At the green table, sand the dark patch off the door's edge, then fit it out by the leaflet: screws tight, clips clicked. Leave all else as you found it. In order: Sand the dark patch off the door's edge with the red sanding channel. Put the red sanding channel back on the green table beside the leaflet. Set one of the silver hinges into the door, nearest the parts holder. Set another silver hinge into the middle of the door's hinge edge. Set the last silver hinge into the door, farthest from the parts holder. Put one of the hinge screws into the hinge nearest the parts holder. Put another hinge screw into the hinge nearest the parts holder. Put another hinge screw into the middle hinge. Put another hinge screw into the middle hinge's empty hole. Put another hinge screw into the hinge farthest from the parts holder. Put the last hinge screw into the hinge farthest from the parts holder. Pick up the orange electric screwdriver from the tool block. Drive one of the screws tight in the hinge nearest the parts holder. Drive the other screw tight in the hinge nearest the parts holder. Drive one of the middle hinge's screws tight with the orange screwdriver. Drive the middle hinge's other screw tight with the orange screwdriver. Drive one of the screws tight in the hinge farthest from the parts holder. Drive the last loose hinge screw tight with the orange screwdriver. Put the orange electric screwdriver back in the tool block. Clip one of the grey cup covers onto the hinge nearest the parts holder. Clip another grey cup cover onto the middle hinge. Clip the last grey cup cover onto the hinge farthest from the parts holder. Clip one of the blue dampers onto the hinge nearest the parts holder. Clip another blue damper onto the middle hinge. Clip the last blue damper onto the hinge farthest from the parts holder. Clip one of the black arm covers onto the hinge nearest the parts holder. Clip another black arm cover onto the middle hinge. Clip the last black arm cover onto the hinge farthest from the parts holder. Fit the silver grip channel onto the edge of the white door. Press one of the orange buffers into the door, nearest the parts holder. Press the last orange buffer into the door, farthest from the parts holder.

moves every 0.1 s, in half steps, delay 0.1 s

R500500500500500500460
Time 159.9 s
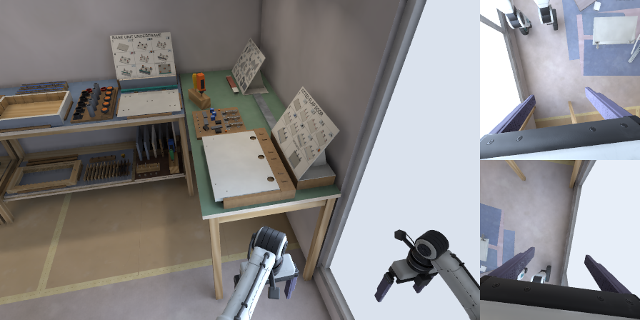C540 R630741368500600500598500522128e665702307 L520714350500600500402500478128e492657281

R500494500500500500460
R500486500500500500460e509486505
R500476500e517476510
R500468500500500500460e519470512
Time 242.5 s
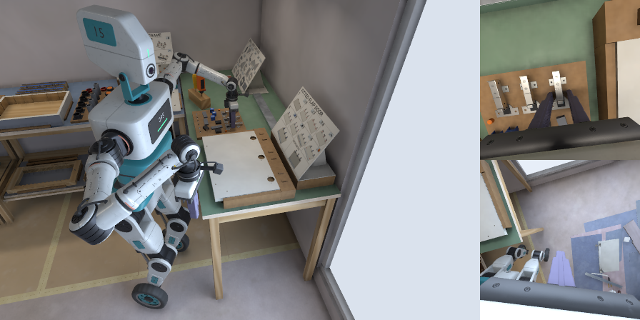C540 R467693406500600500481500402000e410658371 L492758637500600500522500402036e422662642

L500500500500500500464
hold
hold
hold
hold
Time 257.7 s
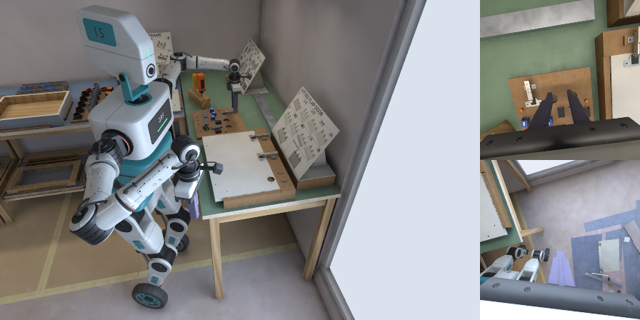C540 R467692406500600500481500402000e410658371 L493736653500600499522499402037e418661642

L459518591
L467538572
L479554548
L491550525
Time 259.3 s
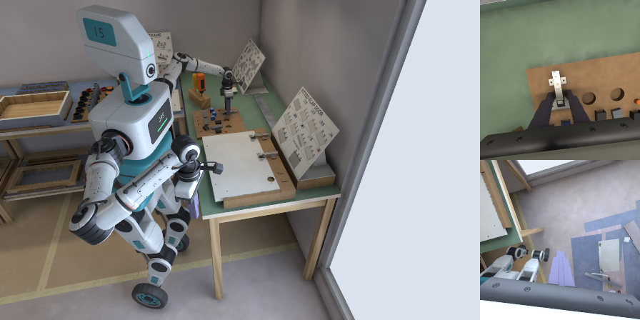C540 R467693406500600500481500402000e410658371 L484758673500600500522500402037e422662642

L500498500500500500463
hold
hold
hold
hold
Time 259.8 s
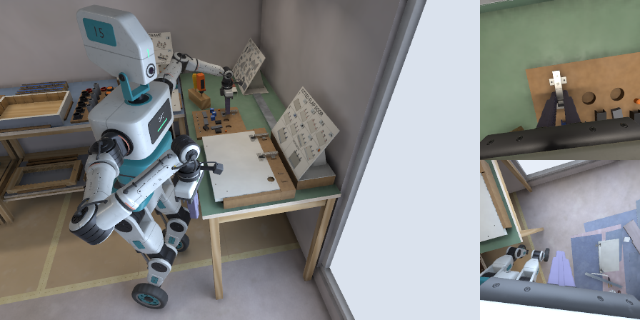C540 R467693406500600500481500402000e410658371 L484758673500600500522500402016e422662642

hold
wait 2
L500480500
L502454500
L503430492e472496501
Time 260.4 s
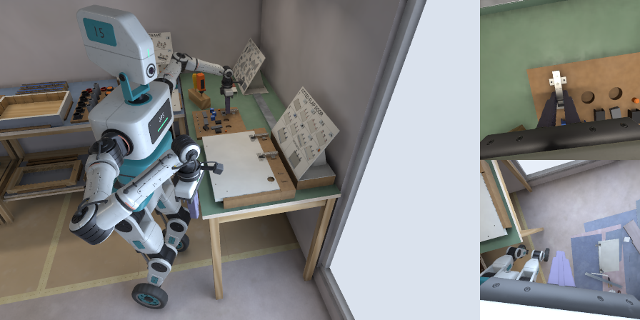C540 R467693406500600500481500402000e410658371 L484753673500600500522500402016e420661642

L508418479e474500501
L519428454
L528448427
L535470412
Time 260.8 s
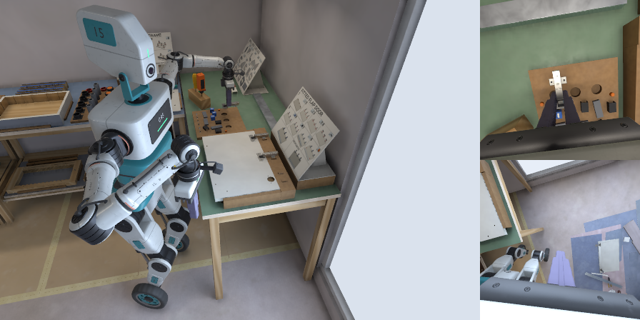C540 R467693406500600500481500402000e410658371 L488738663500600501522501402016e416661642

L536488404
L538496401
L538496401
L538496401
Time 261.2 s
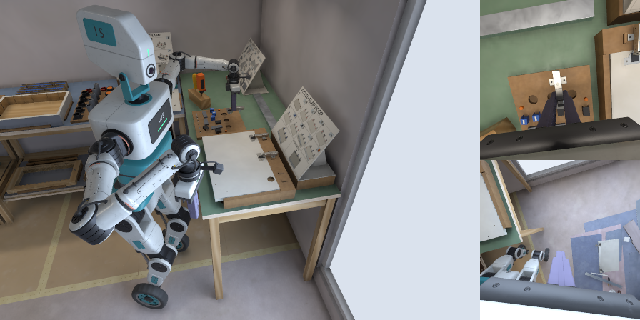C540 R467692406500600500481500402000e410658371 L496736642500600501522501402016e421661642

L538496403
L540496403
L538496401
L538498401
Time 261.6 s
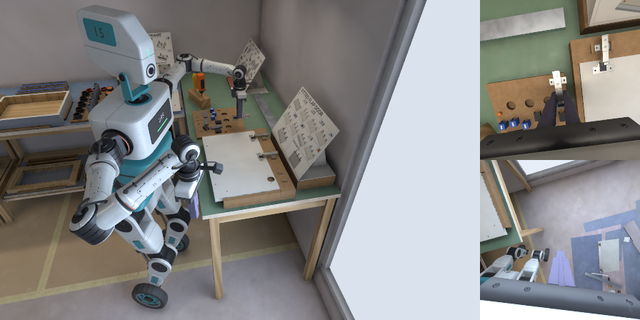C540 R467693406500600500481500402000e410658371 L504735620499600500522501402016e432664640

L538498403
L538498403
L540496401e569506472
L540496401e571502466
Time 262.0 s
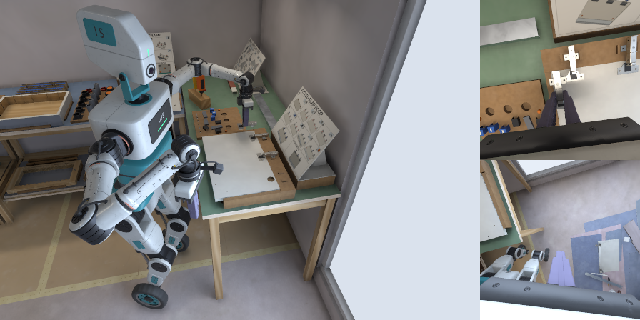C540 R467692406500600500481500402000e410658371 L513734598499600500522500402016e448666634

L538498403500500498500
L538500403
L538500403
L538500401
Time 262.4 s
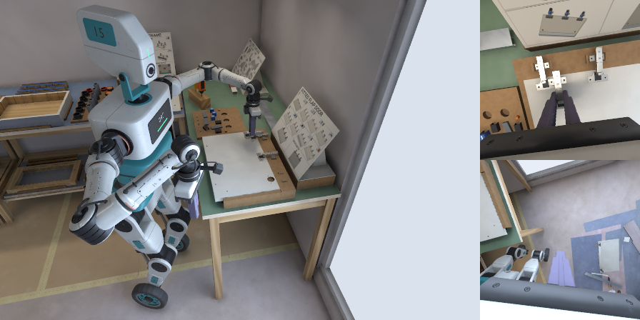C540 R467693406500600500481500402000e410658371 L521734576500600500522501402016e464668624

L538500401
L538502403
L540502403
L540502401
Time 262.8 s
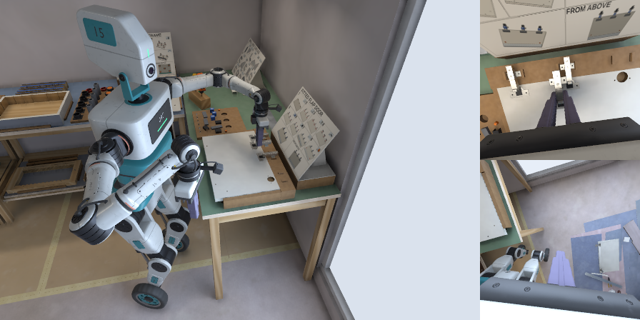C540 R467692406500600500481500402000e410658371 L531735551500600500522501402016e478670608

L538502401e548494419
L538502403
L538502403
L538502403
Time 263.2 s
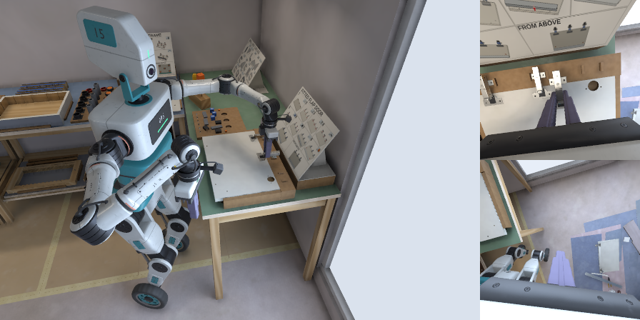C540 R467692406500600500481500402000e410658371 L538735532499600500522500402016e488669587

L536504406
L532516418
L525530435
L516534462
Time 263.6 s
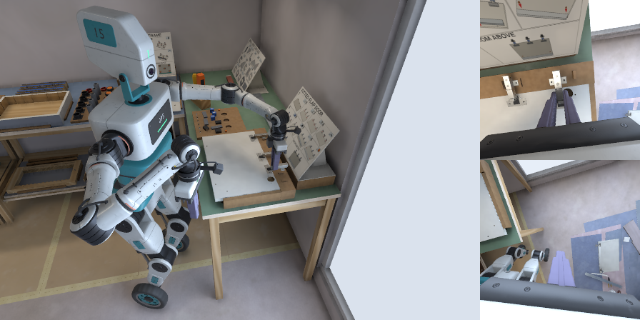C540 R467693406500600500481500402000e410658371 L545739514500600500522501402016e491670566

L506532485
L502520498
hold
hold
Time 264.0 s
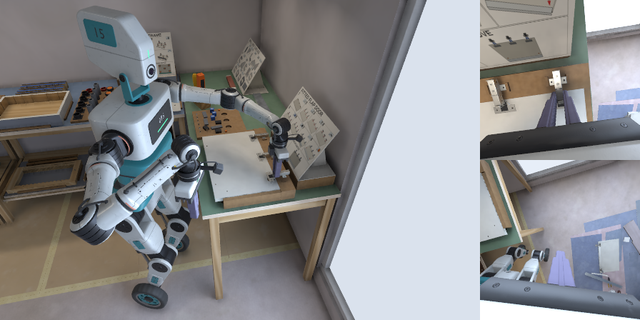C540 R467693406500600500481500402000e410658371 L546743512500600500522500402016e491672563

hold
L502506502
L502512504
L500516502
L500516500
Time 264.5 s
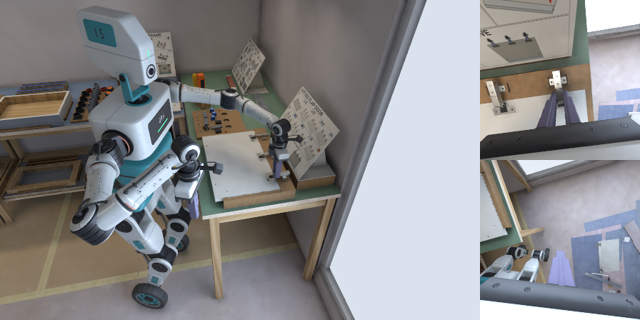C540 R467693406500600500481500402000e410658371 L546746512500600500522500402016e491674563

L500514500
L500514502
hold
hold
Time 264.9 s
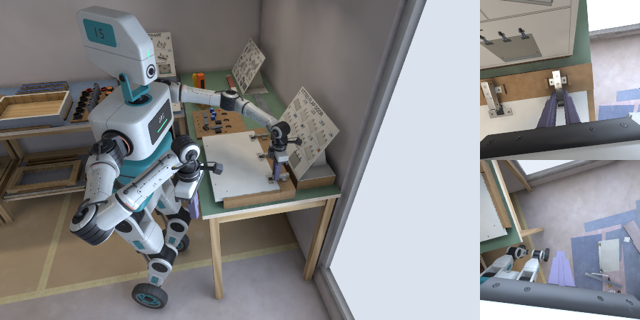C540 R467693406500600500481500402000e410658371 L546748512500600500522500402016e491675563

hold
L502500500500500500518
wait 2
L500500500
hold
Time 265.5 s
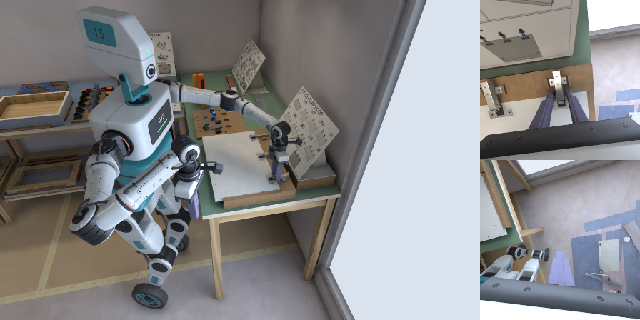C540 R467693406500600500481500402000e410658371 L546748512500600500522500402034e491675563

L500500498
hold
hold
L500500502
L500496502
